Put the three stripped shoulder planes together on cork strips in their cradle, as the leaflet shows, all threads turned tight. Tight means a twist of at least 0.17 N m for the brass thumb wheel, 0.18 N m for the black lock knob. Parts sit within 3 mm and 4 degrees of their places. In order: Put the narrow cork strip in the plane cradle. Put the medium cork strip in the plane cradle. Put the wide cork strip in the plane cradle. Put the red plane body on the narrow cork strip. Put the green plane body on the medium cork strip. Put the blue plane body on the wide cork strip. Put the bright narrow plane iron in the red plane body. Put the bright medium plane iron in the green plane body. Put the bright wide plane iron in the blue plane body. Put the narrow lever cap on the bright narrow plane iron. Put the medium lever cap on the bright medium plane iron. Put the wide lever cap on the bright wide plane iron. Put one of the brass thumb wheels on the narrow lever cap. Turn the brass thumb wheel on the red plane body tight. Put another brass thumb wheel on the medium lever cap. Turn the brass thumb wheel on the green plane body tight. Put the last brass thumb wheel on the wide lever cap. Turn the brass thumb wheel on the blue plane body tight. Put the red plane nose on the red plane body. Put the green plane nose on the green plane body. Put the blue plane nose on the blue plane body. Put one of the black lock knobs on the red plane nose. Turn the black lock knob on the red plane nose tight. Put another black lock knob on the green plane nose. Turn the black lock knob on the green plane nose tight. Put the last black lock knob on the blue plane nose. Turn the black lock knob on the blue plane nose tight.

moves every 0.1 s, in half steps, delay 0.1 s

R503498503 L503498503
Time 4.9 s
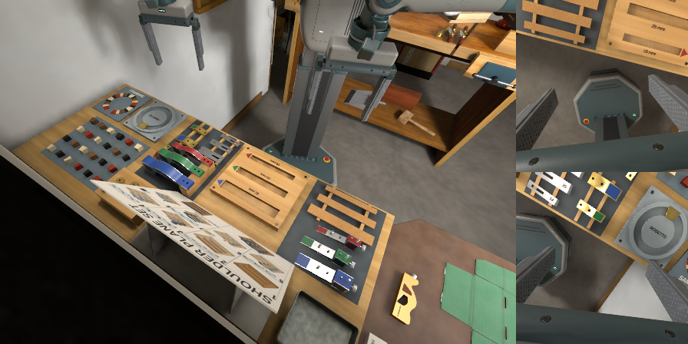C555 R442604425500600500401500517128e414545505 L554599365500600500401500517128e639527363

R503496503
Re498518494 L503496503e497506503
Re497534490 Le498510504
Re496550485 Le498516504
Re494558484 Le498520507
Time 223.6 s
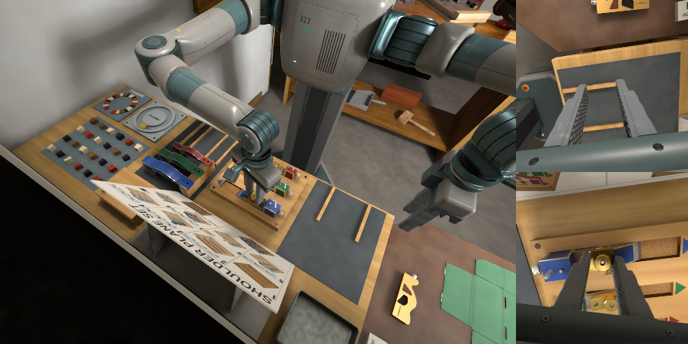C555 R502651333500600500425500566031e442581393 L591624304500600500447500415040e672561330

R500498503500358500500
R500498503500366500500
R500498503500404500500
hold
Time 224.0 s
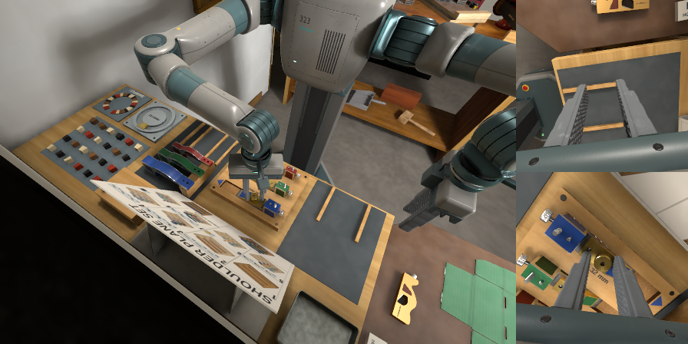C555 R502651333500600500401500489031e442580393 L591624304500600500447500415040e672561330

hold
hold
hold
R498498501500500500469
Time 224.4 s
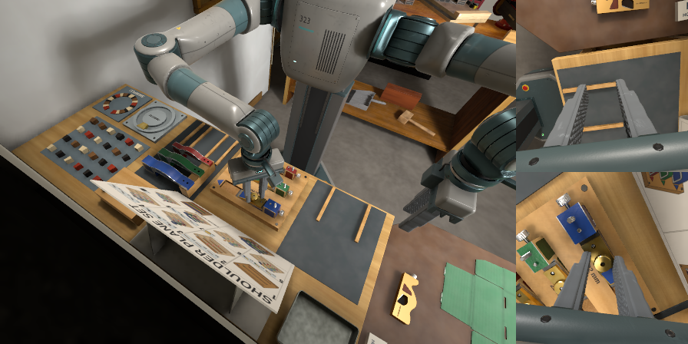C555 R502651333500600500405500468031e442580392 L591624304500600500447500415040e672561330

hold
hold
hold
R500498503499508498500
R500498503499546498500
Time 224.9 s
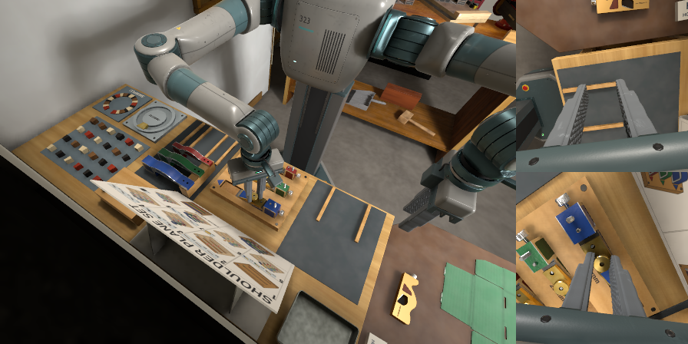C555 R502651333500600500405500467022e442580392 L590624304500600500447500415040e672561330

R500498503500592500500
R500498503500626500500
R500498503500638500500
R501498502500642500500
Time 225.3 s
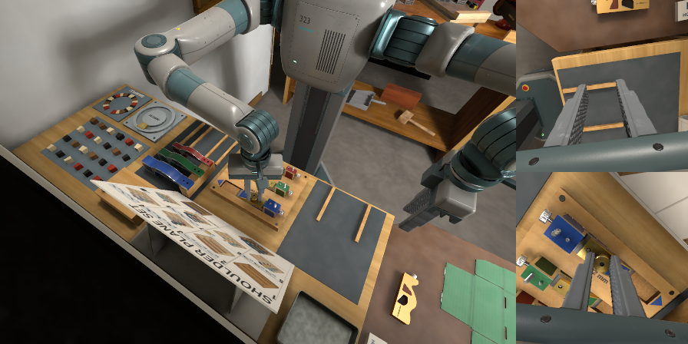C555 R502651333500600500400500510021e442581392 L591624304500600500447500415040e672561330

R501498502500642500500
R503498503500642500500
R503498503500642500500
R503498503500642500500
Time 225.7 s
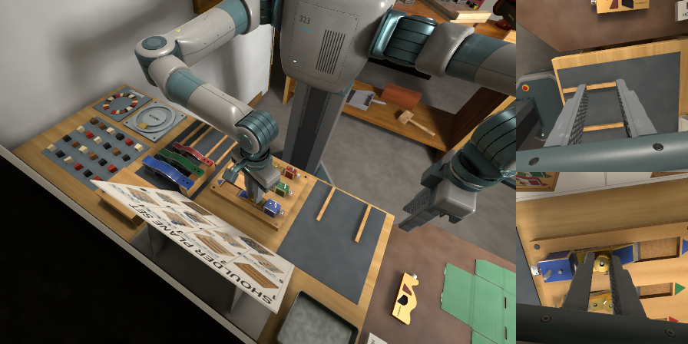C555 R502652333500600500441500581021e442582393 L590624304500600500447500415040e672561330

R503498503500642500500
R503498503500642500500
R501498502499642498500
R503498500499642498500e503502497
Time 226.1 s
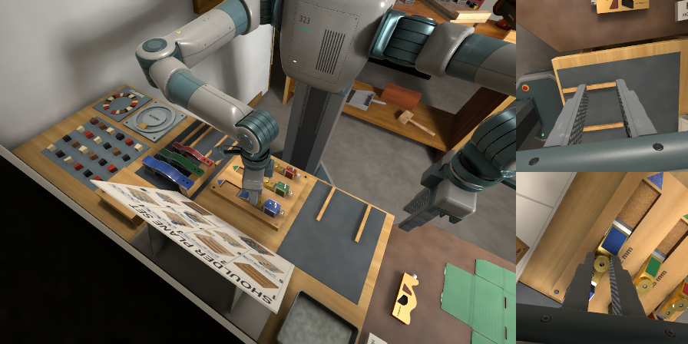C555 R502652333500600500521500598021e442583393 L590624304500600500447500415040e672561330

R503498500499642498500
R503498500500642500500
R503498500498642501500
R503498500498642501500
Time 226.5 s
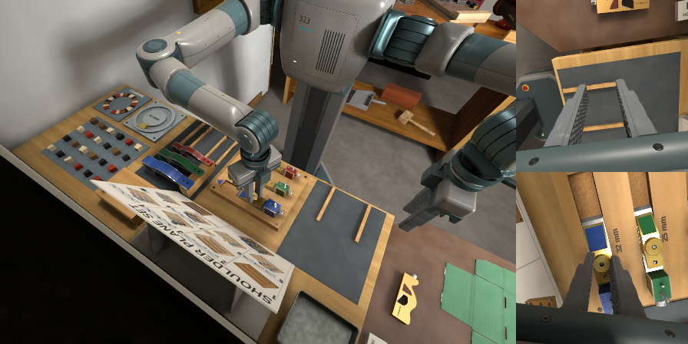C555 R502652333500600501587500549021e442584393 L591624304500600500447500415040e672561330

R503498500497642500500
R502498499497642500500
R500498500500642500500
R500498500500642500500
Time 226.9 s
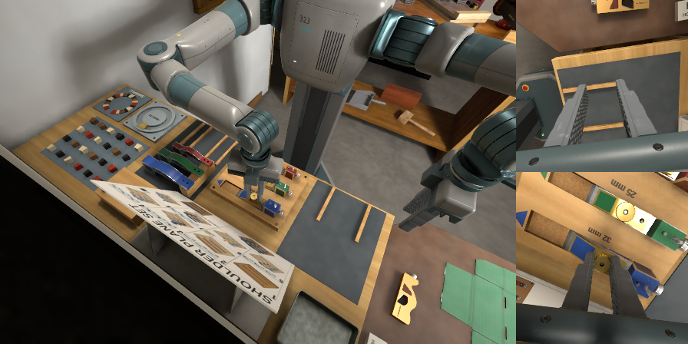C555 R502652333500600500594500467021e442585393 L591624304500600500447500415040e672561330

R500498500500642500500
R500498500498642501500
R500498500498642501500
R501498502498642501500
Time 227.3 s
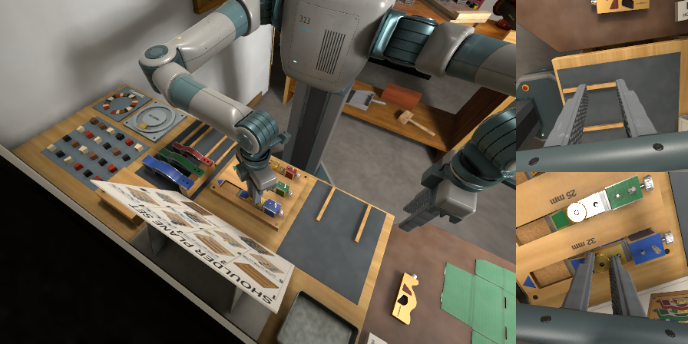C555 R502652333500600501538500407021e442588393 L591624304500600500447500415040e672561330

R500498503500634500500
R500498503500594500500
R500498503500550500500
hold
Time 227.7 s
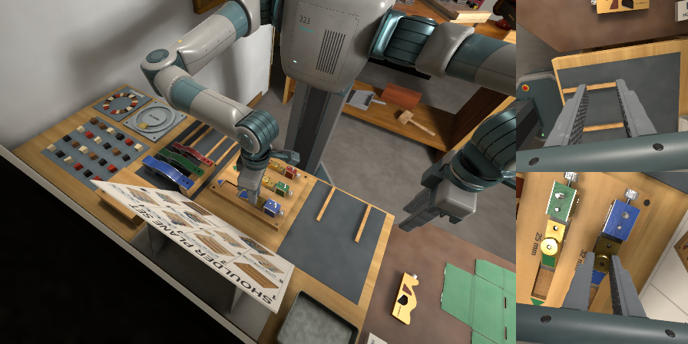C555 R502652333500600500463500407021e442590393 L591624304500600500447500415040e672561330

hold
hold
R500498503500500500510
hold
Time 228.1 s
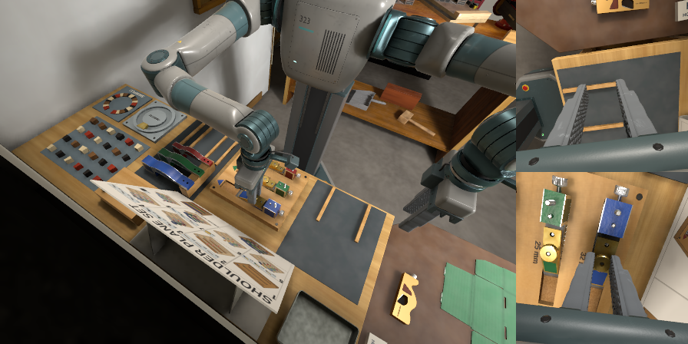C555 R502652333500600500456500410021e442590393 L591624304500600500447500415040e672561330

hold
hold
R500498503500492500500
R500498503500452500500
R500498503500408500500
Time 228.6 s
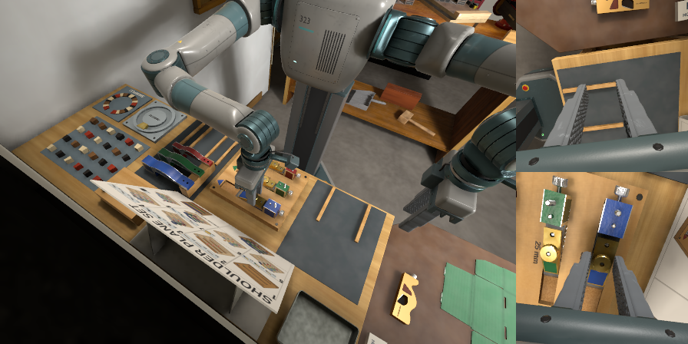C555 R502652333500600500457500410031e442590393 L591624304500600500447500415040e672561330

R498498501500374500500
R498498501499362498500
R500498503499358498500
R498498504499358498500
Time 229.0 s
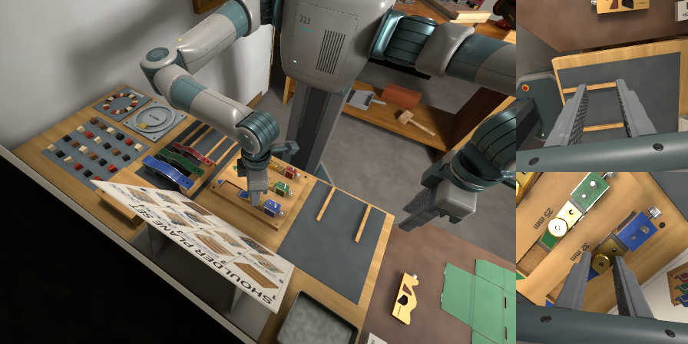C555 R502652333500600500518500402031e442588393 L591624304500600500447500415040e672561330

R500498503500358500500
R500498503500358500500
R501498502500358500500
R500498503499358498500
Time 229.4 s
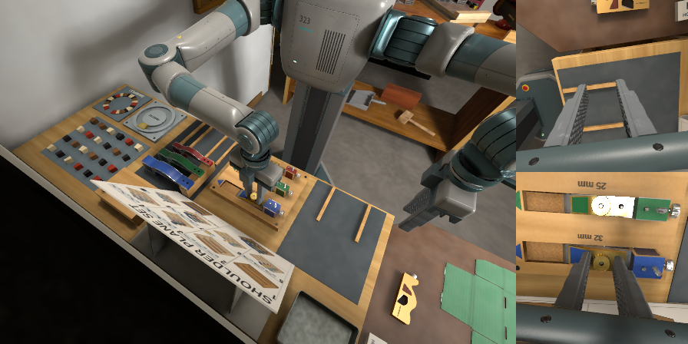C555 R502652333500600501586500448031e442586393 L591624304500600500447500415040e672561330

R500496503499358498500
R498496504499358498500
R498498504500358500500
R500498503500358500500
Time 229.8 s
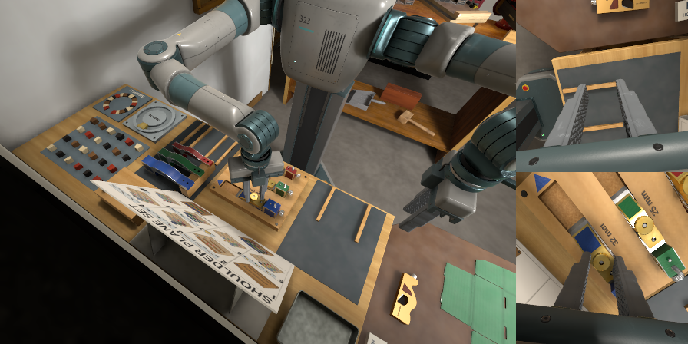C555 R502652333500600500595500530031e442585393 L591624304500600500447500415040e672561330

R500498503500358500500
R500498503499358498500
R500498503499358498500
R500498503499360498500
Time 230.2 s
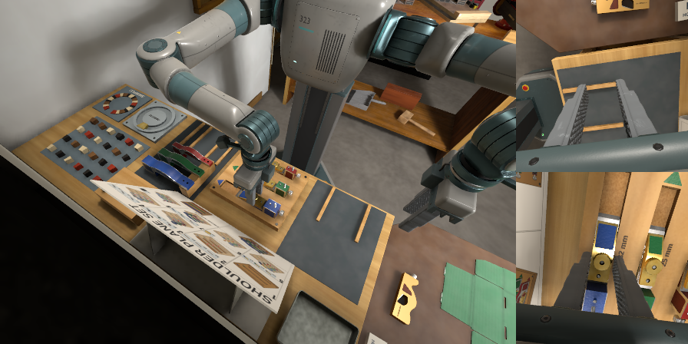C555 R502652333500600500541500591031e442583393 L591624304500600500447500415040e672561330

R500498503500360500500
R500498503500358500500
R500498503500358500500
R500498503500358500500
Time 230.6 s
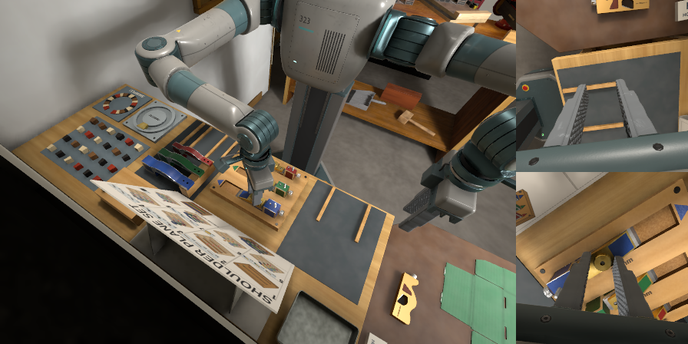C555 R502652333500600500459500591031e442582393 L591624304500600500447500415040e672561330

R500498503500358500500
R500498503500358500500
R500498503500358500500
R500498503499366498500
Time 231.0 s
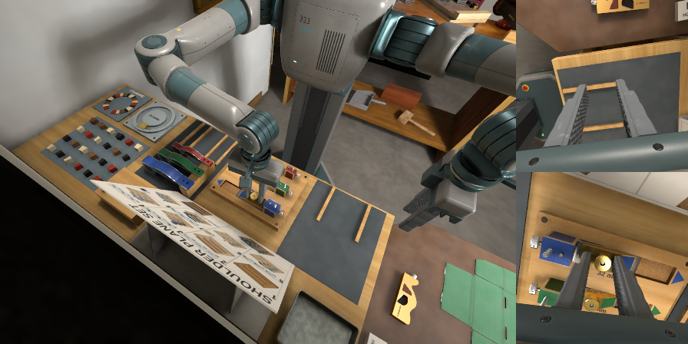C555 R502652333500600500404500530031e442581392 L591624304500600500447500415040e672561330

R500498503499406498500
R497498503498450501500
hold
R500498503
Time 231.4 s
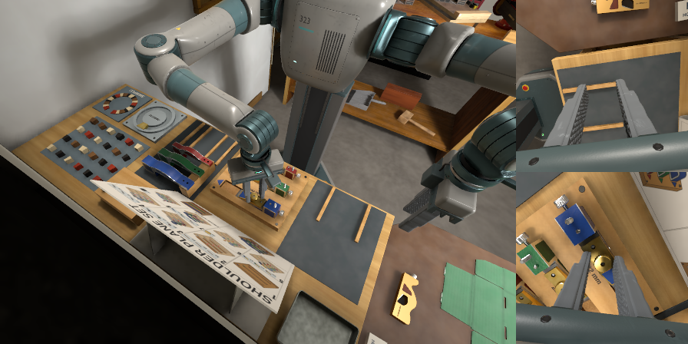C555 R502652333500600500405500469031e441581393 L591624304500600500447500415040e672561330

R500498503500500500500
hold
R500498503500500500469
hold
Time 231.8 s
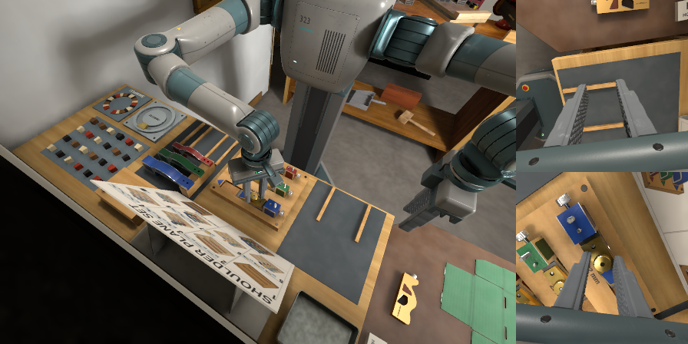C555 R502652333500600500406500467031e442580392 L591624304500600500447500415040e672561330

hold
hold
R500498503499508498500
R500498503499548498500
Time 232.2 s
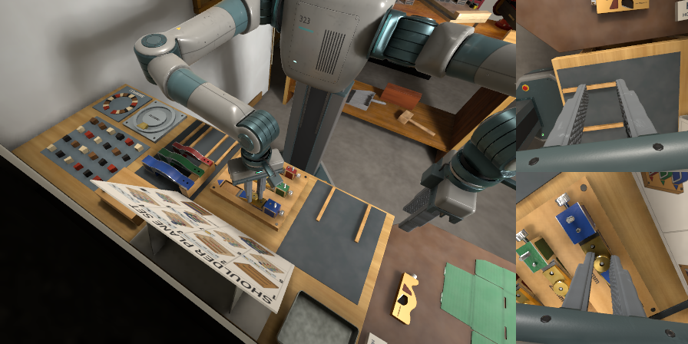C555 R502652333500600500405500467021e442580392 L590624304500600500447500415040e672561330

R500498503500592500500
R500498503500626500500e505498496
R501498502500638500500
R501498502500642500500
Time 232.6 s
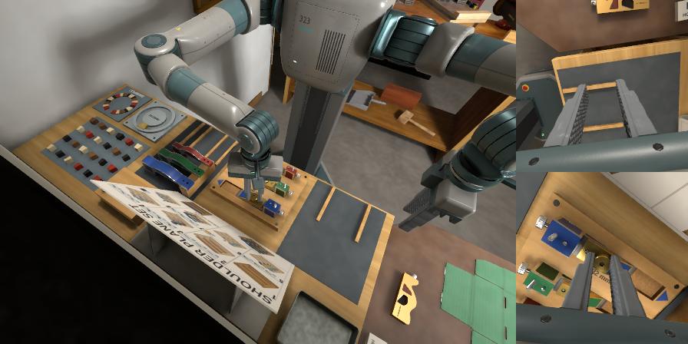C555 R502652333500600500402500520021e442581393 L591624304500600500447500415040e672561330

R501498502500642500500
R501498502500642500500
R501498502500642500500
R503498503499642498500
